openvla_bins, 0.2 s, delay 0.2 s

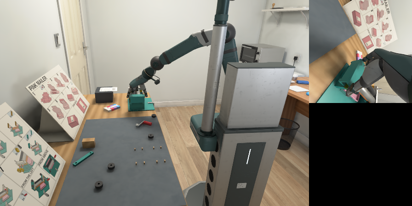R -105 -44 1184, -5 74 67, -99 5 -12, 68, tips 15 -10 124, 15 101 125, 6 45 62. Base. Camera 527, 1 -92 -39

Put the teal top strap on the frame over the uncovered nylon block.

128 128 128 128 128 128 190 128 127 127 128 129 128 128 128 132 128 128 128
